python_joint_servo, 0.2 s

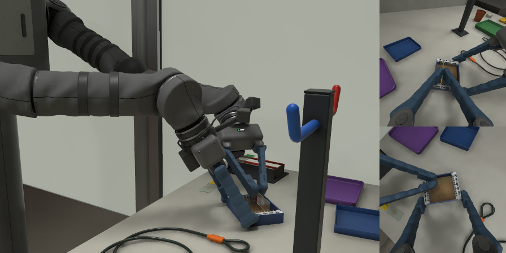R joints 63 18 -63 55 79 -69 15, 765 -105 22, 41 28 -87, 56 -83 0, 97. L joints 58 -5 -27 29 79 -54 -45, 795 -60 43, 47 -67 -57, -82 -57 0, 0. Camera 917 -757 317, -35 91 -21, 93 36 1
right.servo_j([1.094, 0.306, -1.105, 0.951, 1.387, -1.196, 0.266])
right.gripper.move(0.097)
left.servo_j([1.008, -0.086, -0.476, 0.507, 1.382, -0.938, -0.777])
left.gripper.move(0.000)

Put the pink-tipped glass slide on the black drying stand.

right.servo_j([1.094, 0.306, -1.105, 0.952, 1.386, -1.197, 0.265])
right.gripper.move(0.092)
left.servo_j([0.988, -0.057, -0.500, 0.620, 1.344, -0.975, -0.643])
